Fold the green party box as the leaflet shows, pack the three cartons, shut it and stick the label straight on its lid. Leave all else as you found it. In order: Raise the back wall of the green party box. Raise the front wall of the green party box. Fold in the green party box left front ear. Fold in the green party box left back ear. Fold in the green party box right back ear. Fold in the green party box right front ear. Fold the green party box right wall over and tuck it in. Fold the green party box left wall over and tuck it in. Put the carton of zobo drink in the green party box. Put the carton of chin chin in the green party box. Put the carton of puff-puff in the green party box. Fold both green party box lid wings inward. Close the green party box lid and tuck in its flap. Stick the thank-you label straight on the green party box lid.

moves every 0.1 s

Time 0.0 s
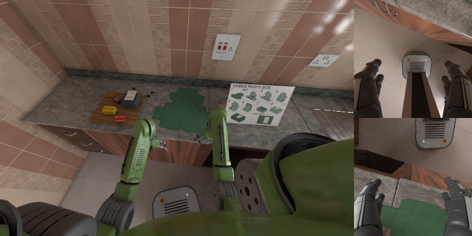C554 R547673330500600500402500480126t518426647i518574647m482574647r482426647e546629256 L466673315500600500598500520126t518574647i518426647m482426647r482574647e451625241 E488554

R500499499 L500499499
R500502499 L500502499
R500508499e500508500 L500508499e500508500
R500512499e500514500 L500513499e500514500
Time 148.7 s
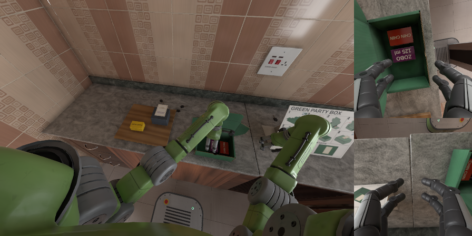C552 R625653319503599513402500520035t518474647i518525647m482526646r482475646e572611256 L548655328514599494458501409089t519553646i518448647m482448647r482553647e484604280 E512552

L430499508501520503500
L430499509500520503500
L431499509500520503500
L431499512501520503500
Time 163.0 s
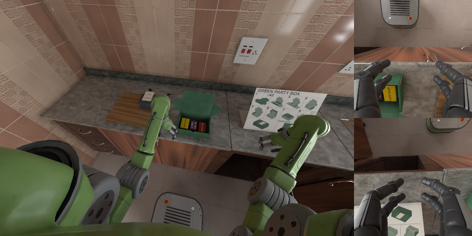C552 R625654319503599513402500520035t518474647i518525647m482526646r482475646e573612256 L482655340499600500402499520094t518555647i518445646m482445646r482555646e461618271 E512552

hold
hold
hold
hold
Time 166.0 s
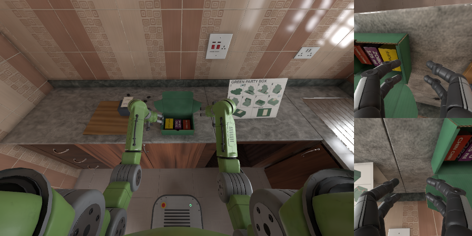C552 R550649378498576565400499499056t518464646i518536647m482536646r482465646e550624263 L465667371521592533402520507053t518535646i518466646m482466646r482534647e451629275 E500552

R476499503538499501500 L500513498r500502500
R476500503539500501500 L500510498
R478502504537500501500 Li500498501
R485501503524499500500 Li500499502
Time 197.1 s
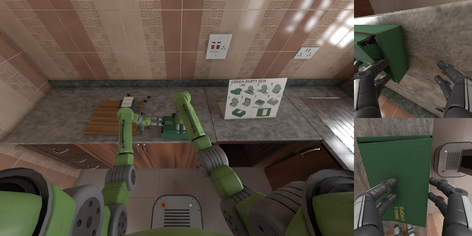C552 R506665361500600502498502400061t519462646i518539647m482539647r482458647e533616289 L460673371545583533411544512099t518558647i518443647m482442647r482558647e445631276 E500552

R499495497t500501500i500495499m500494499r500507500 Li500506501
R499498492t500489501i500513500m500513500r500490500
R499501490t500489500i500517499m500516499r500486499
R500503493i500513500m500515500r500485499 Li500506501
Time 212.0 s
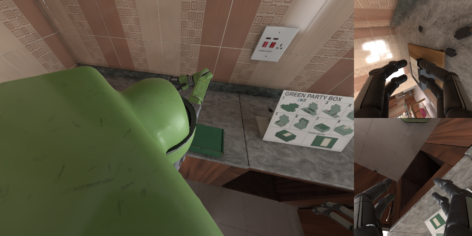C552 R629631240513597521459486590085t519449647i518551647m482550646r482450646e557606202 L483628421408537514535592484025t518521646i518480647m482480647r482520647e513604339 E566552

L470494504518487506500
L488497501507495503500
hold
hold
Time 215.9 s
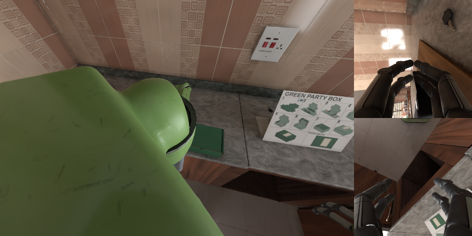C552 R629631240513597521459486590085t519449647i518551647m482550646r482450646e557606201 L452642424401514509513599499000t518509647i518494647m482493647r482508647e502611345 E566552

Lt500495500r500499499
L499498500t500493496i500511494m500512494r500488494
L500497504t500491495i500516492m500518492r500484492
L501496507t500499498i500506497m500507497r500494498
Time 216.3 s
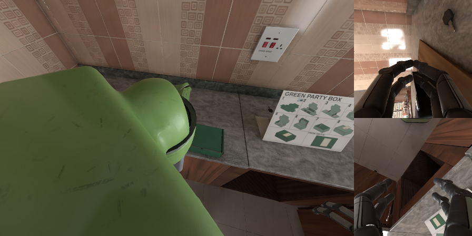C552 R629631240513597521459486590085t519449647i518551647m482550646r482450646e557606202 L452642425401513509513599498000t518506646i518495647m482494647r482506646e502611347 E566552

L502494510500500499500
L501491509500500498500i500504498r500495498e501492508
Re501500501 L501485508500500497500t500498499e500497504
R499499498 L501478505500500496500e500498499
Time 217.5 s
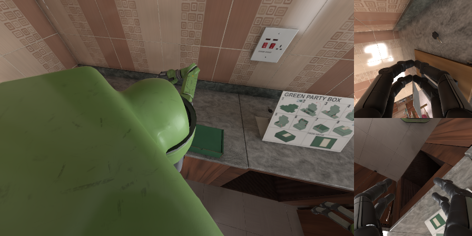C552 R629632240513597521459487590085t519449647i518551647m482550646r482450646e557606201 L470624432412542521537589475000t518508646i518495646m482493646r482506647e506606344 E566552

L551497501483518485500
L552498499484519485500
L554498495484520485500
L557498490485521486500t500498499i500503498
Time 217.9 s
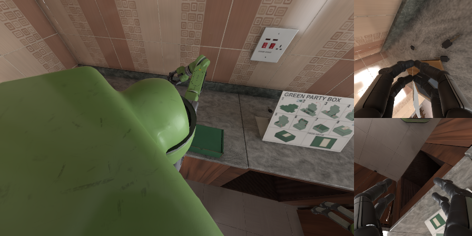C552 R629632240513597521459487590085t519449647i518551647m482550646r482450646e557606201 L492624432430564531542572445000t518508646i518495646m482494646r482506646e511602341 E566552

L558497486486522487500
L559498484486522488500
L559498483486522488500
L559498482486523487500m500505498
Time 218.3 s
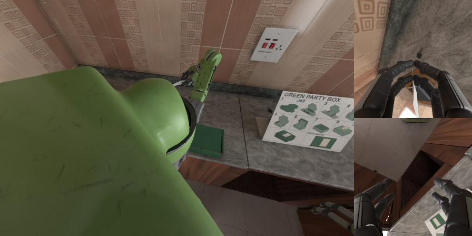C552 R629632240513597521459486590085t519449647i518551647m482550646r482450646e557606202 L517624427453581535531553421000t518508646i518495646m482494646r482506646e516599338 E566552

L558498481487523487500
L557499477488523487500
L557499471489524488500
L556499466490524488500
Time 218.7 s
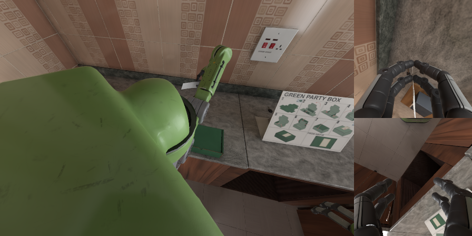C552 R629632240513597521459487590085t519449647i518551647m482550646r482450646e557606201 L542624417479592532508535407000t518508646i518495646m482494646r482506646e520595334 E566552

L555499464491524488500
L555499464491525487500
L555500464490525488500
L554500462491525488500
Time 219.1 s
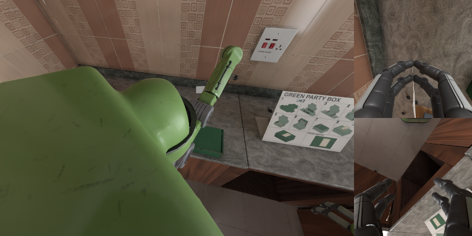C552 R629632240513597521459486590085t519449647i518551647m482550646r482450646e557606202 L565624403504597524479524405000t518508646i518495646m482494646r482506646e523594330 E566552

L551500459492525487500
L547500455493525486500i500504499
L543499451493525486500
L541500448494525486500
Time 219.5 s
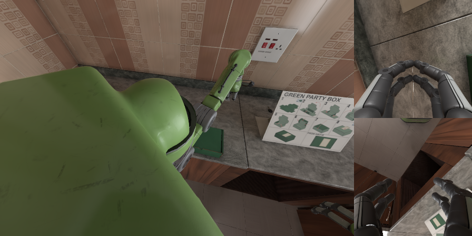C552 R629632240513597521459486590085t519449647i518551647m482550646r482450646e556606201 L586624385528596509451522416000t518508646i518495646m482494646r482506646e524595324 E566552

L541500448494525485500i500504498
L542501449494525485500
L542501449494525486500
L533502460495519489500
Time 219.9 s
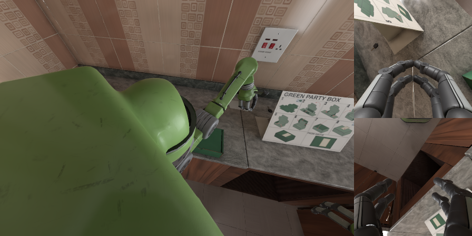C552 R629632240513597521459486590085t519449647i518551647m482550646r482450646e557606202 L604624364546588489429529436000t518508646i518495646m482494646r482506646e526599319 E566552

L516501479497510494500
hold
hold
L498499500
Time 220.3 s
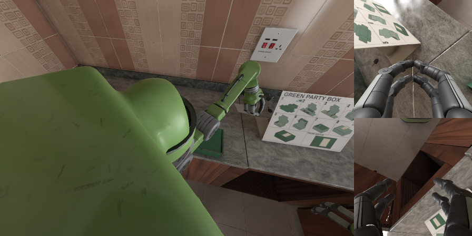C552 R629632240513597521459486590085t519449647i518551647m482550646r482450646e556606202 L608624358549585483425532442000t518508646i518495646m482494646r482506646e527599318 E566552

Lr500497498
hold
L500500499
L500499499
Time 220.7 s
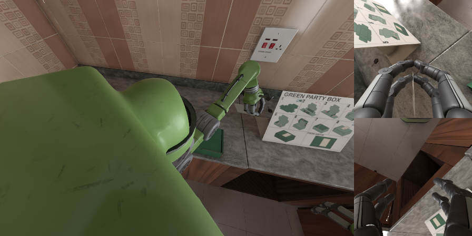C552 R629632240513597521459486590085t519449647i518551647m482550646r482450646e556606202 L608624359549585483425531442000t518508646i518495646m482494646r482507646e527599318 E566552

R499495499 L499495499m500504498
R499488499e501489500 L499487499e501490501
R499479499e501481501 L499479499e501482501
R499473499e502476501 L499472499e501475501
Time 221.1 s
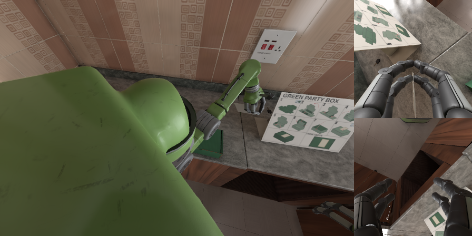C552 R629631240513597521459486590085t519449647i518551647m482550646r482450646e556605202 L608623359549585483425531442000t518508646i518495646m482494646r482507646e527599318 E566552

R499473499e503476501 L498473499e501474501
R499474499e502476501 L499474499e501475501
R499475499e502477501 L500475499e501476501
R499476499e501478501 L500476499e501477500
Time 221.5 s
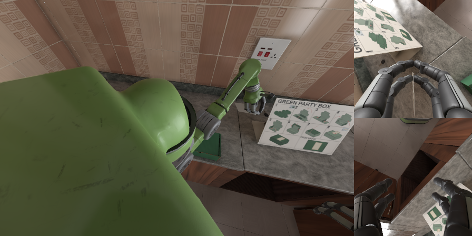C552 R629630240513597521459486590085t519449647i518551647m482550646r482450646e557605202 L608622359549585483425531442000t518508646i518495646m482494646r482507646e527598319 E566552

R499478499e501478500 L499477499e500478500
R499479499e501478500 L499479499e500479500
R499483499e499479500 L499483499e500481500
R499490499e499486500 L499490498e500488500
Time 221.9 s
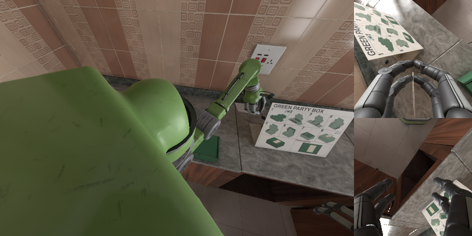C552 R629631240513597521459486590085t519449647i518551647m482550646r482450646e557605202 L608623359549585483425531442000t518508646i518495646m482494646r482507646e527599319 E566552

R499497499
hold
hold
L499498500
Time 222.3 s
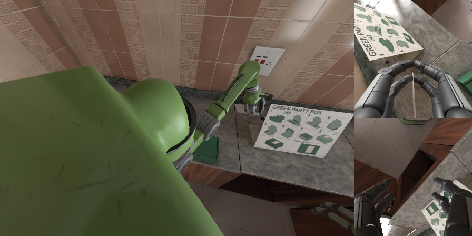C552 R629632240513597521459486590085t519449647i518551647m482550646r482450646e556606202 L608624358549585483425531442000t518508646i518495646m482494646r482507646e527599318 E566552

hold
hold
hold
hold
Lr500496498 B499499503
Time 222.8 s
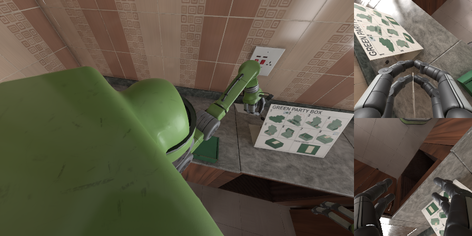C552 R629632240513597521459486590085t519449647i518551647m482550646r482450646e556606202 L608624359549585483425531442000t518508646i518495646m482494646r482507646e527599318 E566552

B499498506
B498498509
B497498511
Lr500496499 B496497513
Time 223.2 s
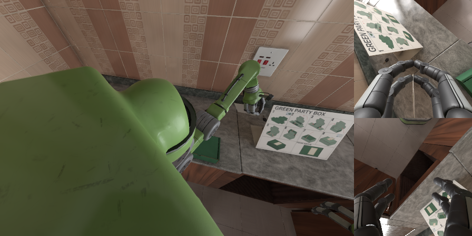C552 R629632240513597521459486590085t519449647i518551647m482550646r482450646e556606202 L608624359549585483425531442000t518508646i518495646m482494646r482507646e526599318 E566552

B496496515
B496496516
B496496517
B496495518
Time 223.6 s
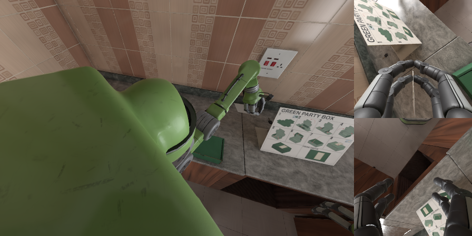C552 R629632240513597521459486590085t519449647i518551647m482550646r482450646e556606202 L608624359549585483425531442000t518508646i518495646m482494646r482507646e527599318 E566552

B496495518
B496496517
B496496516
B496496515
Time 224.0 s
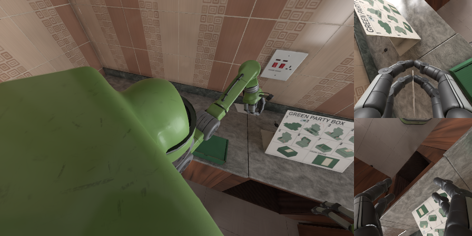C552 R629632240513597521459486590085t519449647i518551647m482550646r482450646e556606202 L608624359549585483425531442000t518508646i518495646m482494646r482507646e527599318 E566552

B497497513
B498498511
B498498508
B499498505
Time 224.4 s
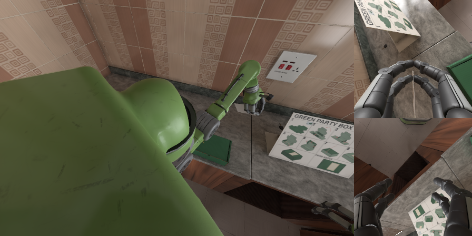C552 R629632240513597521459486590085t519449647i518551647m482550646r482450646e557606202 L608624359549585483425531442000t518508646i518495646m482494646r482507646e527599318 E566552

hold
B500500502
B499500503
Lm500505498 B498499506
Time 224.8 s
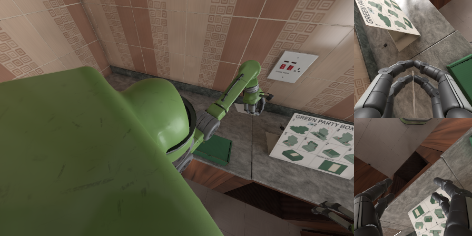C552 R629632240513597521459486590085t519449647i518551647m482550646r482450646e556606202 L608624359549585483425531442000t518508646i518495646m482494646r482507646e526599319 E566552

B498498509
B497497512
B497496513
B496496515
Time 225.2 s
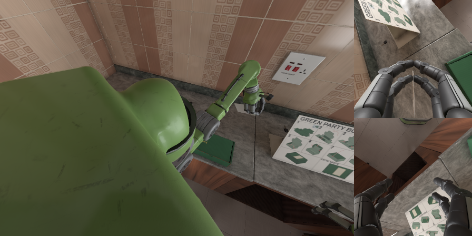C552 R629632240513597521459486590085t519449647i518551647m482550646r482450646e556606201 L608624358549585483425531442000t518508646i518495646m482494646r482507646e527599318 E566552

Li500503498 B496496516
B496496517
B496496518
Li500503499 B496496518
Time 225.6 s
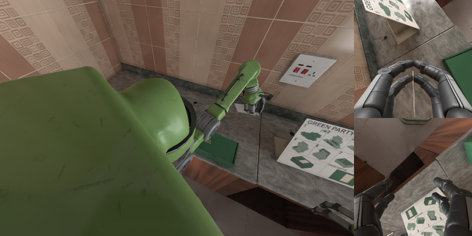C552 R629632240513597521459486590085t519449647i518551647m482550646r482450646e556606202 L608624359549585483425531442000t518508646i518495646m482494646r482507646e527599319 E566552

B495496517
B496496516
B496496515
B497496513
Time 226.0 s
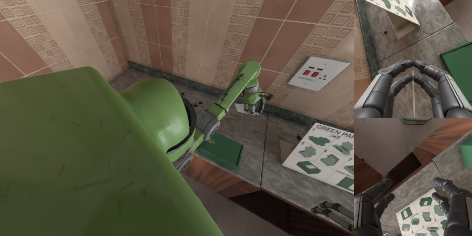C552 R629632240513597521459486590085t519449647i518551647m482550646r482450646e556606202 L608624359549585483425531442000t518508646i518495646m482494646r482507646e527599318 E566552

B497497510
B498498508
Li500504498 B499499505
hold
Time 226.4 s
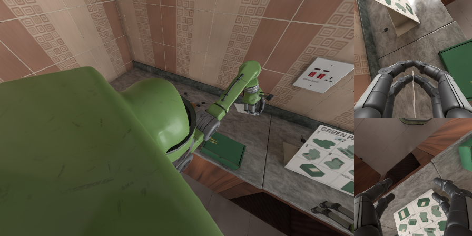C552 R629632240513597521459486590085t519449647i518551647m482550646r482450646e556606202 L608624359549585483425531442000t518508646i518495646m482494646r482507646e527599319 E566552

B500500501
Li500504499 B499499503
B499499506
B498498509
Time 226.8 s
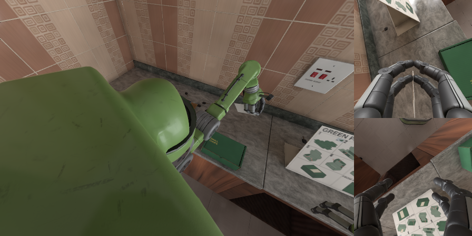C552 R629632240513597521459486590085t519449647i518551647m482550646r482450646e556606201 L608624358549585483425531442000t518508646i518495646m482494646r482507646e527599318 E566552

B497497512
B496496514
B496496515
B496496516
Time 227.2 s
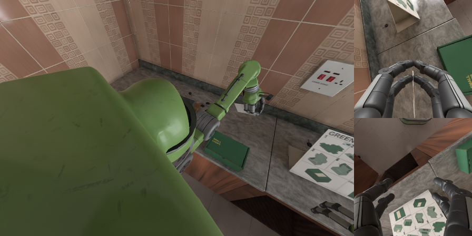C552 R629632240513597521459486590085t519449647i518551647m482550646r482450646e556606202 L608624359549585483425531442000t518508646i518495646m482494646r482507646e527599318 E566552

B496496517
B496496518
B496496518
B496496517
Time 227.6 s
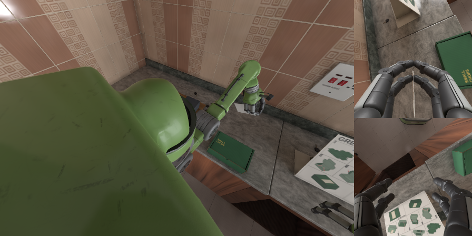C552 R629632240513597521459486590085t519449647i518551647m482550646r482450646e556606202 L608624359549585483425531442000t518508646i518495646m482494646r482507646e527599318 E566552

B496496516
B496496515
B497496514
B497497511
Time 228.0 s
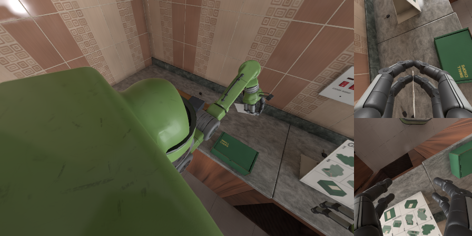C552 R629632240513597521459486590085t519449647i518551647m482550646r482450646e556606202 L608624359549585483425531442000t518508646i518495646m482494646r482507646e527599318 E566552

B498498509
B499499506
hold
B499500501
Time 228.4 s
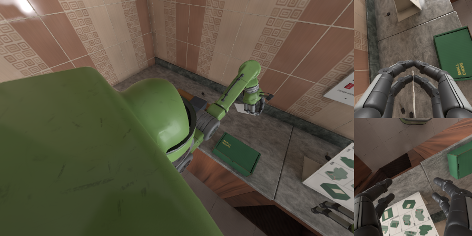C552 R629632240513597521459486590085t519449647i518551647m482550646r482450646e556606202 L608624359549585483425531442000t518508646i518495646m482494646r482507646e527599319 E566552

B499499503
B499498505
B498498508
B497498510
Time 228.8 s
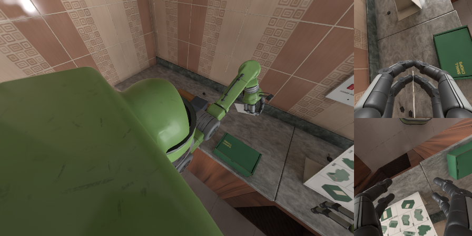C552 R629632240513597521459486590085t519449647i518551647m482550646r482450646e556606201 L608624359549585483425531442000t518508646i518495646m482494646r482507646e527599318 E566552

B497497513
B497496514
B496496516
B496496517
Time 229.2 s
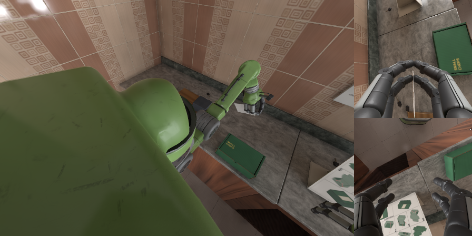C552 R629632240513597521459486590085t519449647i518551647m482550646r482450646e556606201 L608624359549585483425531442000t518508646i518495646m482494646r482507646e527599318 E566552

B496496518
B496496518
B495496517
B496495517
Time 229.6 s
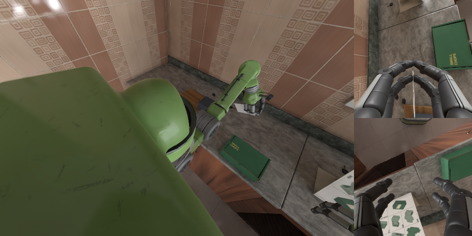C552 R629632240513597521459486590085t519449647i518551647m482550646r482450646e556606202 L608624359549585483425531442000t518508646i518495646m482494646r482507646e527599318 E566552

B496496515
Lr500495498 B497497514
B497497512
B498497510
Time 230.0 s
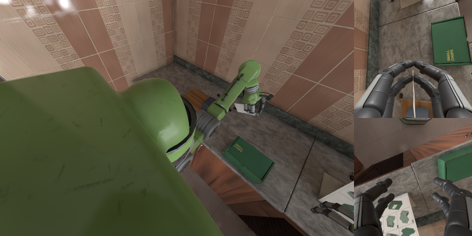C552 R629632240513597521459486590085t519449647i518551647m482550646r482450646e556606202 L608624359549585483425531442000t518508646i518495646m482494646r482507646e527599319 E566552

B498498507
B499499504
hold
B500500502
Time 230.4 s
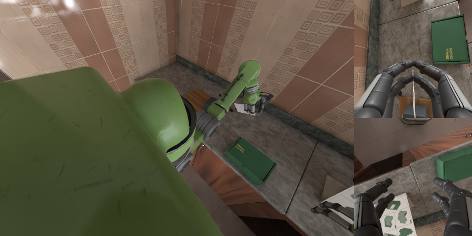C552 R629632240513597521459486590085t519449647i518551647m482550646r482450646e556606202 L608624359549585483425531442000t518508646i518495646m482494646r482507646e527599319 E566552

B499499504
B498498507
Lr500496498 B497498510
B497497512
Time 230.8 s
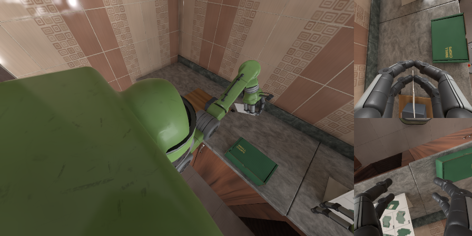C552 R629632240513597521459486590085t519449647i518551647m482550646r482450646e556606201 L608624358549585483425531442000t518508646i518495646m482494646r482507646e526599318 E566552

B497496514
B496496516
B496496517
B496496517
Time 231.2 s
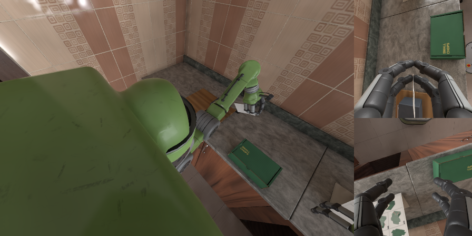C552 R629632240513597521459486590085t519449647i518551647m482550646r482450646e556606202 L608624359549585483425531442000t518508646i518495646m482494646r482507646e527599319 E566552

B496496518
B495496518
B496496517
B496496515
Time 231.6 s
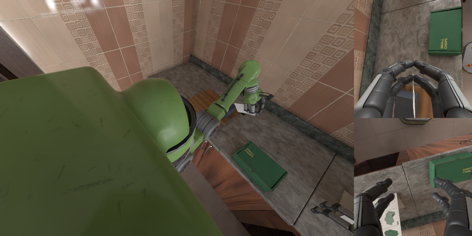C552 R629632240513597521459486590085t519449647i518551647m482550646r482450646e556606201 L608624359549585483425531442000t518508646i518495646m482494646r482507646e527599318 E566552

B497496514
B497497512
B498498509
B498498507
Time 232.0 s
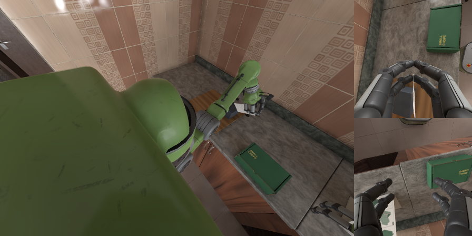C552 R629632240513597521459486590085t519449647i518551647m482550646r482450646e556606202 L608624359549585483425531442000t518508646i518495646m482494646r482507646e527599319 E566552

hold
B500500502
B500500502
B499499505
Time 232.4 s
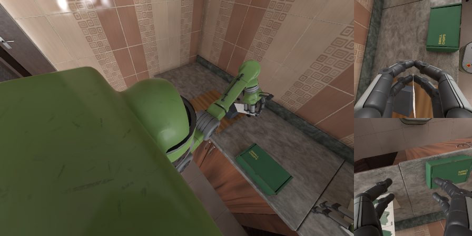C552 R629632240513597521459486590085t519449647i518551647m482550646r482450646e556606202 L608624359549585483425531442000t518508646i518495646m482494646r482507646e527599319 E566552

B498498509
B497497512
B496496514
B496496515
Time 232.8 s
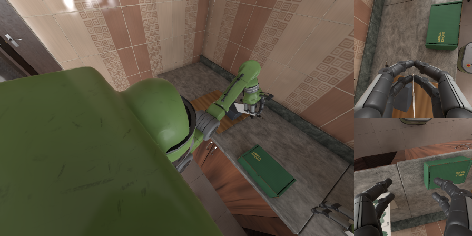C552 R629632240513597521459486590085t519449647i518551647m482550646r482450646e556606201 L608624358549585483425531442000t518508646i518495646m482494646r482507646e527599318 E566552

B496496516
B496496517
B496496517
B496496517
